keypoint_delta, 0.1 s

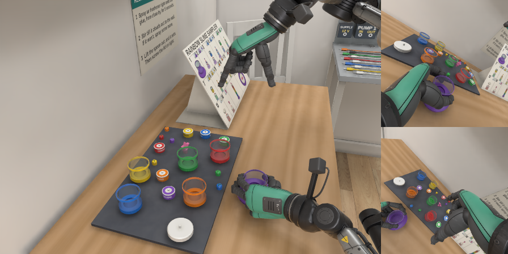R 118 293 658, 0 100 0, -100 0 8, 72, tips 15 -12 123, 15 105 124, 6 43 75, -10 40 66, -22 39 60. L 134 510 564, -2 36 93, 100 -2 2, 40, tips 17 -18 124, 23 -71 125, 6 -76 125, -10 -43 56, -22 -41 51. Base. Camera 558, -2 53 85, 100 4 0

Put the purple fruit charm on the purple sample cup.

R500500500495500500504500499t500500500i501500500m500500500r500500500l500500501 L500510499484501500514501500t498486498i500505499m500509498r500500500l500500500 B500500500
